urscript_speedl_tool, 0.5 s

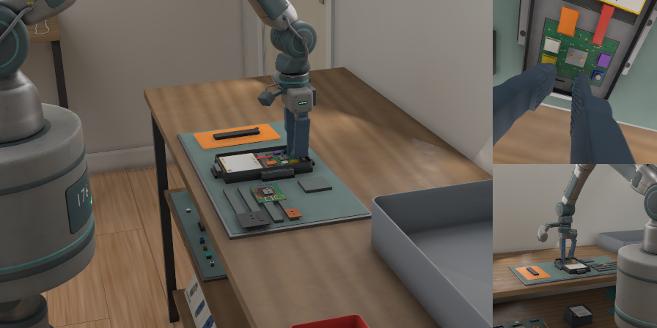R 81 664 1654, 0 100 0, -24 0 97, 23. Base. Camera 706, -1 39 92, 100 4 0

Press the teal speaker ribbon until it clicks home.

speedl(in_tool([0.003, 0.000, 0.016, 0.00, 0.00, 0.01]), a=5)
rq_move(190)
set_base([0.000, 0.000, 0.000])
